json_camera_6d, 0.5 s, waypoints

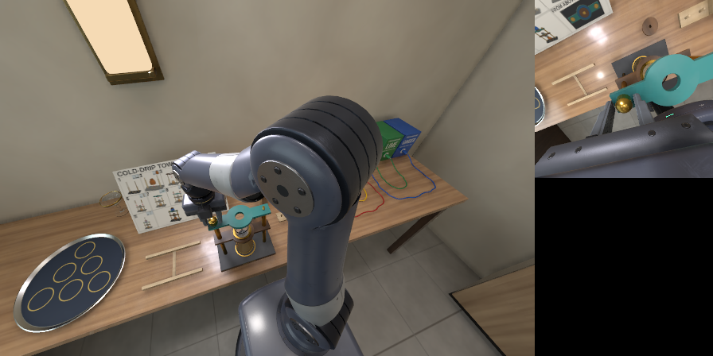R -174 134 596, 0 69 72, 98 -15 14, 36. Base. Camera 803, 0 -69 -72
{"arm": {"position": [-0.174, 0.134, 0.596], "rotation": [-0.205, -0.705, 0.679, 0.979, -0.148, 0.143], "gripper": 0.036}, "base": [0.000, 0.000, 0.000]}

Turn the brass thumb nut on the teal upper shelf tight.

{"arm": {"position": [-0.174, 0.135, 0.596], "rotation": [-0.204, -0.705, 0.679, 0.979, -0.147, 0.141], "gripper": 0.015}, "base": [0.000, 0.000, 0.000]}
